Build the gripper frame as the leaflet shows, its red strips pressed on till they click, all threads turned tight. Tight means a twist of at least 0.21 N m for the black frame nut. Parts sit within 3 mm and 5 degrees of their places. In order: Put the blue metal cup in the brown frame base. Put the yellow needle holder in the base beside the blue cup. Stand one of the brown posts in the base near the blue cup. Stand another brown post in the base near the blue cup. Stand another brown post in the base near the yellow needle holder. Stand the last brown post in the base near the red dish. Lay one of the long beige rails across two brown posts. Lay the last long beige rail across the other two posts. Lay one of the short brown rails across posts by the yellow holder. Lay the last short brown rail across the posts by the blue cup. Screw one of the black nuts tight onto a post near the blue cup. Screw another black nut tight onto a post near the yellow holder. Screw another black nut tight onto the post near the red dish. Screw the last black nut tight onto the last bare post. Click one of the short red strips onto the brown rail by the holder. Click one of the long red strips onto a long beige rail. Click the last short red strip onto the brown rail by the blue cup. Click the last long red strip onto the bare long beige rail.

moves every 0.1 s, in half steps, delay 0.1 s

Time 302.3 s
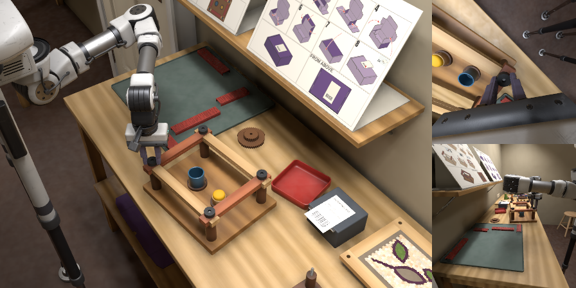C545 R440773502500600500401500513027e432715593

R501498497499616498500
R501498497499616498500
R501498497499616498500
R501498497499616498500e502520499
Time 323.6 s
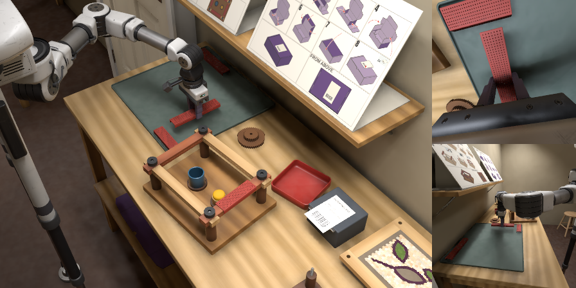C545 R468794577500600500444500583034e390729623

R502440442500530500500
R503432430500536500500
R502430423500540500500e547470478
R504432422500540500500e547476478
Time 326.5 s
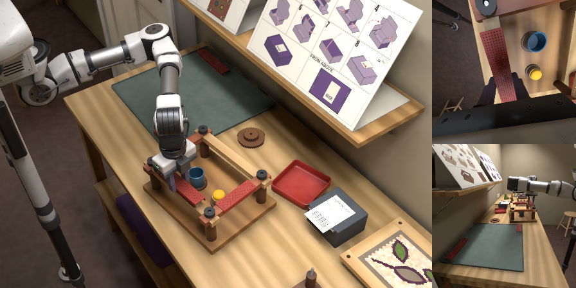C545 R461771478501600500574500568034e446717568

R498512497511500488500
R497514495512500485500
R499510498510500489500
R500508500506500494500
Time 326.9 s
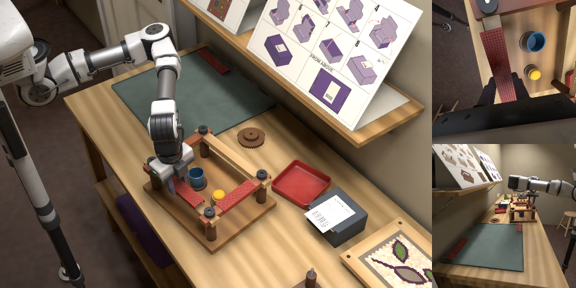C545 R460773478508600505573491567034e446714565

R501506502
R502502503
R506502506
R505502504494500506500
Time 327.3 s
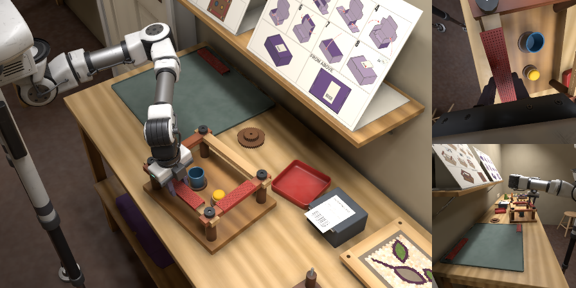C545 R460775478510599508573487567034e447714564

R504504502487498513500
R501508502485498514500
R500510500490498511500
R500516500497498507500
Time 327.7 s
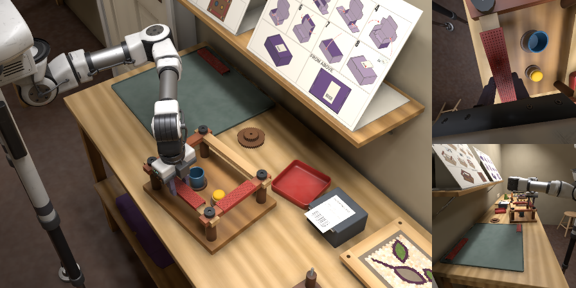C545 R461775478503600500574497567034e446718568

R500524500499498503500
R500530500
R500538500
R500538500
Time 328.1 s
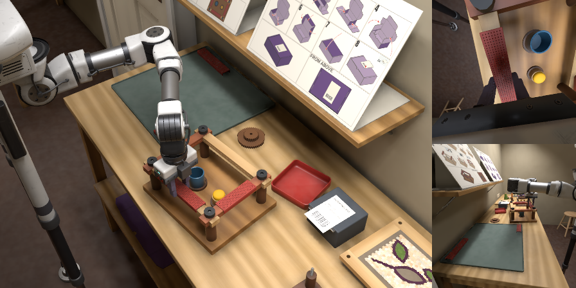C545 R461777478501600499574500567034e446719568

hold
hold
R500516500
R500498500
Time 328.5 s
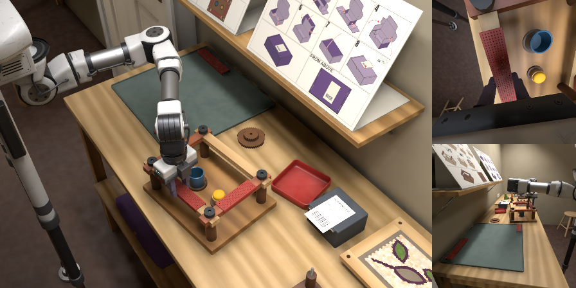C545 R461777478501600499574500567034e446719569

R500494500
hold
hold
R500494500499498503517
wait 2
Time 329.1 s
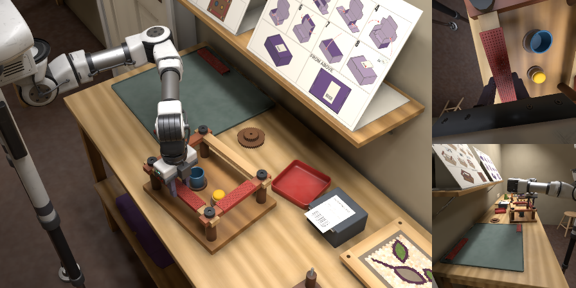C545 R461777478501600499574500567034e446719569

hold
hold
hold
R498496501500498500500
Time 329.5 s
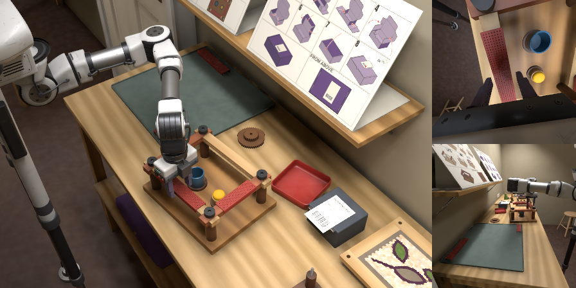C545 R461776478500600499573501568051e446719569

R498482501500494500500
R499470506500480500500
R499468510500458500500
R497468518500440500500
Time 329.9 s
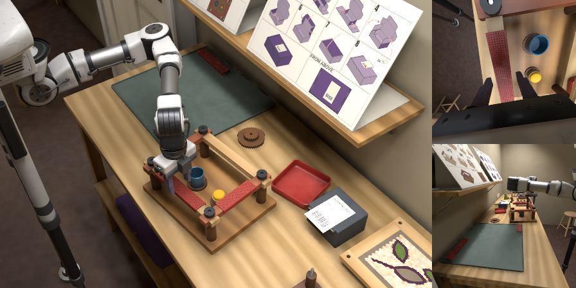C545 R461772479501600499566501575051e445717569

R494468525500434500500
R492470533501434502500
R492474540501434502500
R491476546500434500500
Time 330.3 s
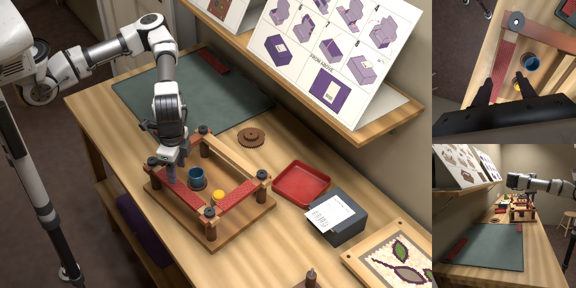C545 R459765485501600499525500597051e443712574

R490480551500436500500
R486488556501436502500e468488551
R486494561501434502500e465494553
R486498565500434500500e458490557
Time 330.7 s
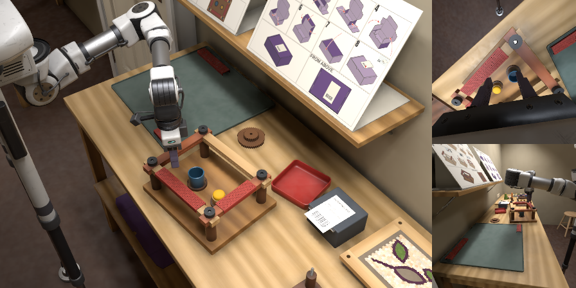C545 R457762496501600500478500597051e437707583

R484502569500434500500
R482510570500434500500
R483516572501434502500
R484520573501436502500
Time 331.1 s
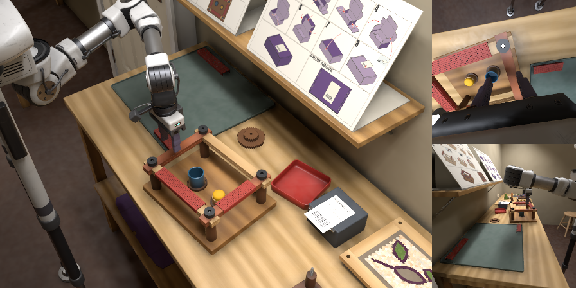C545 R454763511501600500435501576051e427705596

R483524574500436500500
R481530575500434500500
R481534575500434500500
R483538574500436500500
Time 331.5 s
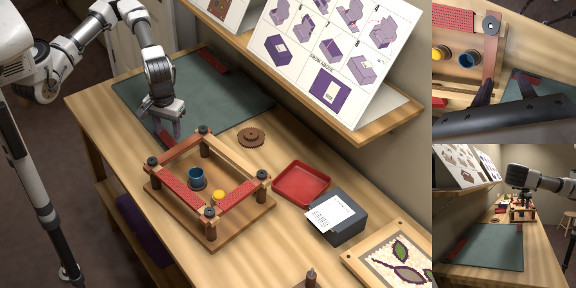C545 R450769526501600500407500537051e414705607

R483540572500436500500
R484544569498434501500
R485548566498434501500
R486550561501434502500
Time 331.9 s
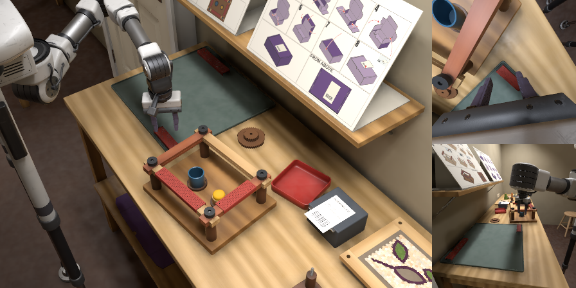C545 R447777541500600500400500491051e400707617

R487548555501436502500
R490548549500444500500
R490546541500458500500
R493542526500476500500
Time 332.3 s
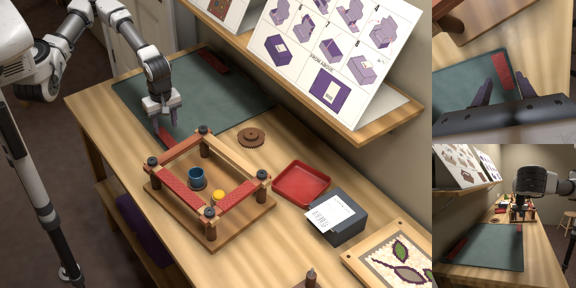C545 R445788553500600500414500450051e390710622

R497536511500490500500
R499526503
R500512500
hold
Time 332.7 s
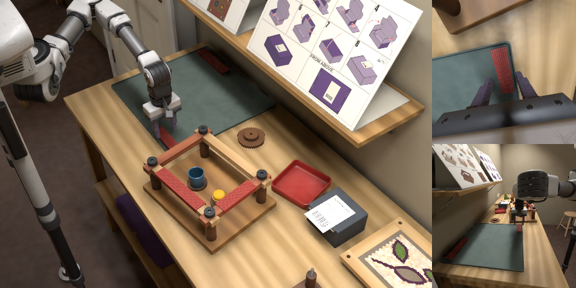C545 R444794555500600500418500443051e388714623

R500500500
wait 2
R500518500
R500534500
R500538500
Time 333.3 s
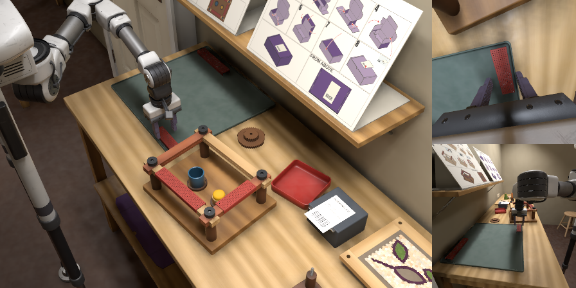C545 R444796555500600500417500444051e388714623

R500530500
R500516500
hold
hold
